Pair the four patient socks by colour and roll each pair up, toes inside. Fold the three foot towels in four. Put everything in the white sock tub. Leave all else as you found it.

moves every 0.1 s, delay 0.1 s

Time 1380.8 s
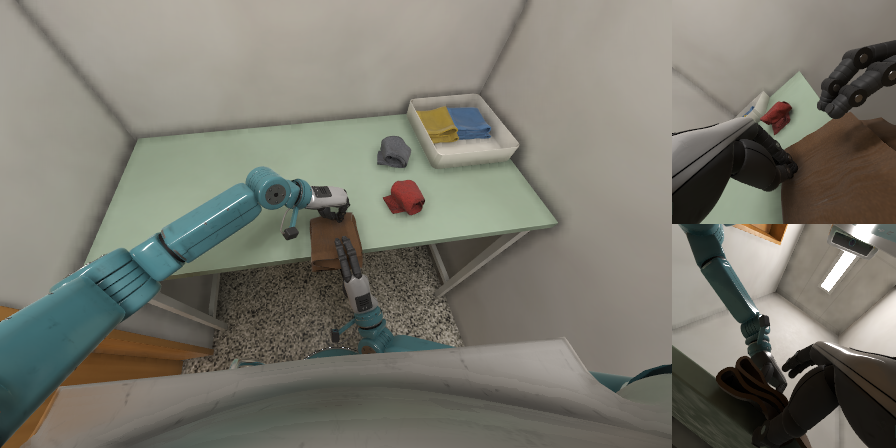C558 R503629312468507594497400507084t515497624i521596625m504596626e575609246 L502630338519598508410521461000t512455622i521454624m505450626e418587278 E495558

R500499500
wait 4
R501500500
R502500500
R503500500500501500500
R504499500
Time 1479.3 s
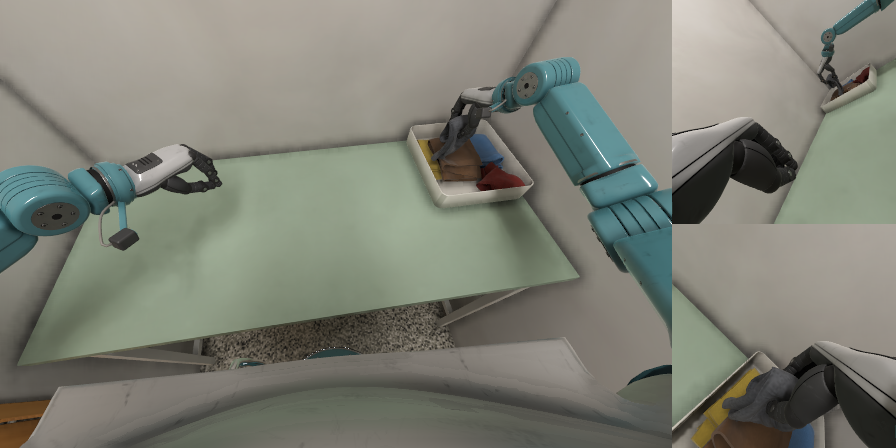C558 R581602388498599511480489597020t515527624i521561625m504565625e604570290 L439591331527588538449547428000t514458623i522450625m504450626e371564237 E495558

R501502495
R501503496
R501504495499500500500
R501503495
R501503495499500500500
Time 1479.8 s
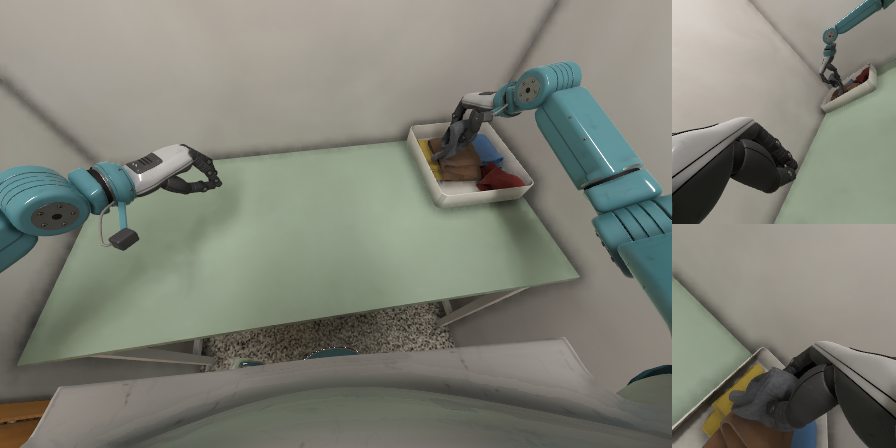C558 R581603385498600509480491597020t515527624i521561625m504565625e605570289 L439591331527588538449547428000t514458623i522450625m504450626e371564237 E495558

R501503496499500500500
R501503496
R500503496499500500500
R500504495
R501504495499500500500
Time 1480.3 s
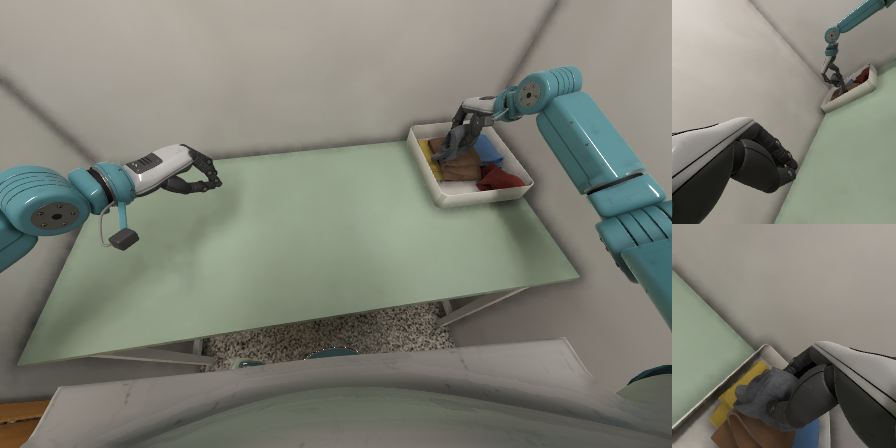C558 R581605383498600507480492598020t515527624i521561625m504565625e606571287 L439591331527588538449547428000t514458623i522450625m504450626e371564237 E495558

R502503496499500500500
R501504496498500499500
R500504495
R500504495499500500500
R501503496
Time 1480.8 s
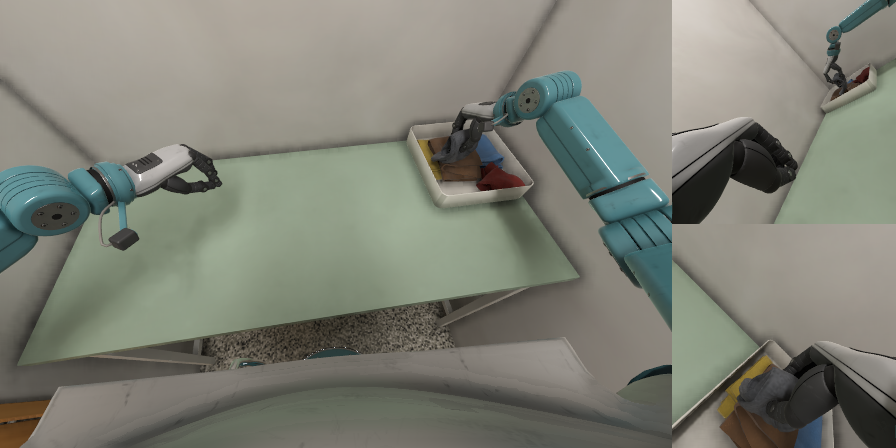C558 R582607380499600505479495598020t515527624i521561625m504565625e607572286 L439591331527588538449547428000t514458623i522450625m504450626e371564237 E495558

R501503496499500500500
R501504496
R501504496499500500500
R501504496499500500500
R501504496
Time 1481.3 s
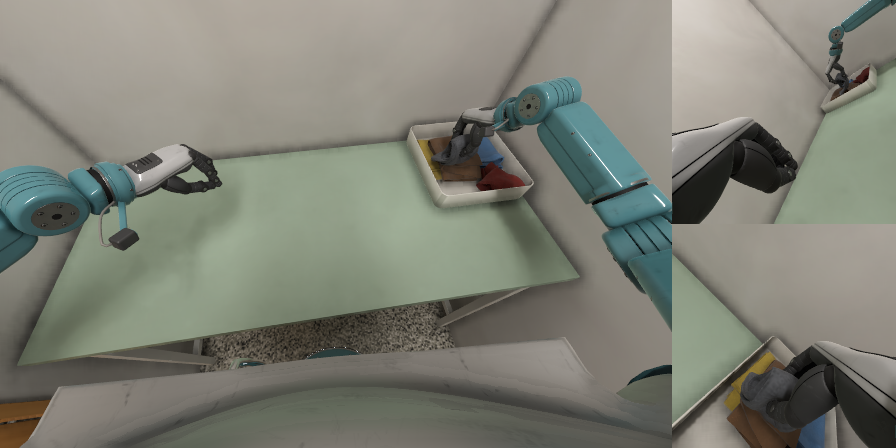C558 R583609378499600504480496598020t515527624i521561625m504565625e608572284 L439591331527588538449547428000t514458623i522450625m504450626e371564237 E495558

R501504496499500500500
R501504496
R501504496499500499500
R501504496499500499500
R500503497499500500500
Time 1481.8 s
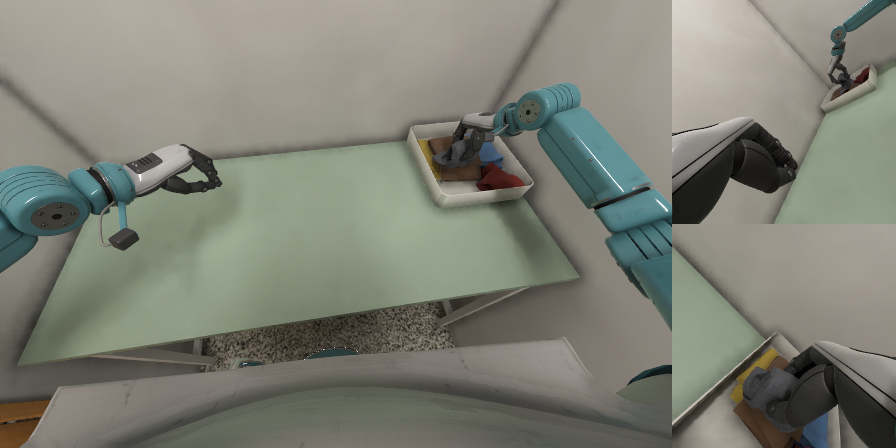C558 R583611376500600502480498598020t515527624i521561625m504565625e609573283 L439591331527588538449547428000t514458623i522450625m504450626e371564237 E495558

R500502498
hold
hold
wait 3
R500500498
R500500497499500500500
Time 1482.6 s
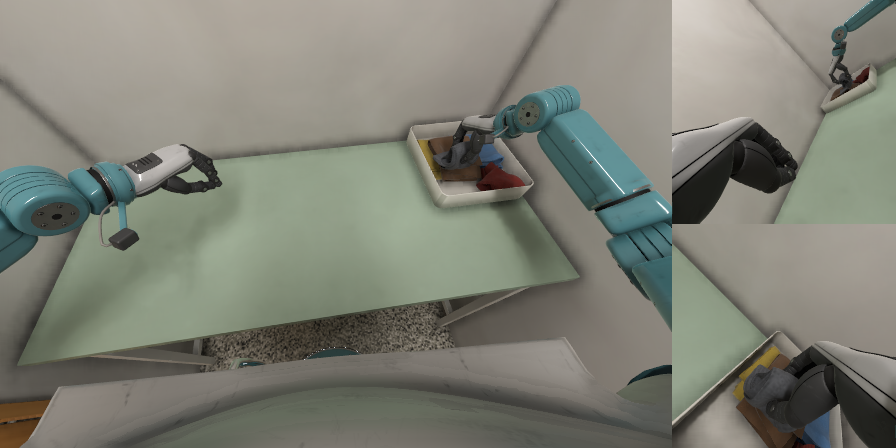C558 R583612375499600502480498598020t515527624i521561625m504565625e610573282 L439591331527588538449547428000t514458623i522450625m504450626e371564237 E495558

R501501495498500499500
R501501495
R501502494498500500500
R501502495498500500500
R501503495
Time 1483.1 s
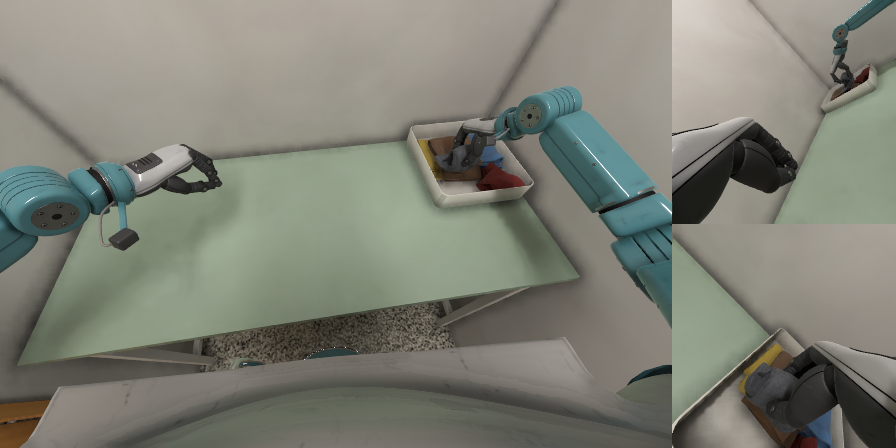C558 R584612372500600499479501598020t515527624i521561625m504565625e611573281 L439591331527588538449547428000t514458623i522450625m504450626e371564237 E495558

R501503495498500499500
R501503495
R501503495498500500500
R501503495498500500500
R501503496498500499500
